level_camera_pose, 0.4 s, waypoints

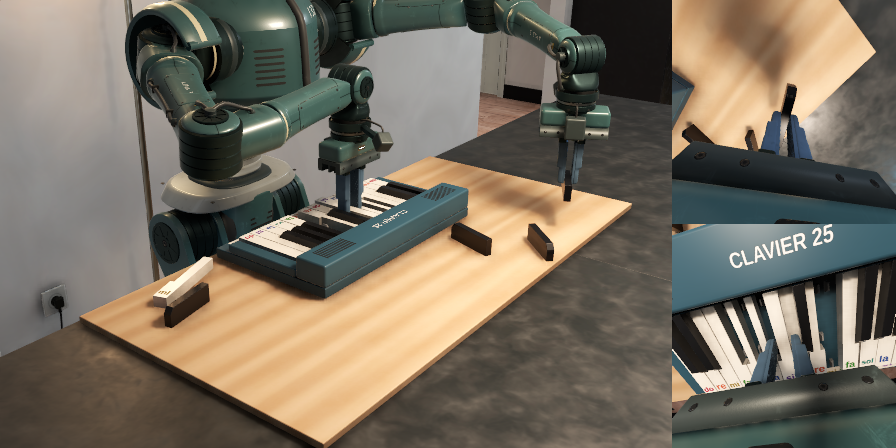R 20 525 1304, 0 100 0, -63 0 -78, 21. L 397 487 1338, 0 100 1, 98 0 -20, 11. Base. Camera 587, 0 40 92, 100 1 0
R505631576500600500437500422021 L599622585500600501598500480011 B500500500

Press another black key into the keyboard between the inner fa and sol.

R505629576500600500437500422021 L599618585500600501598500481000 B501500500
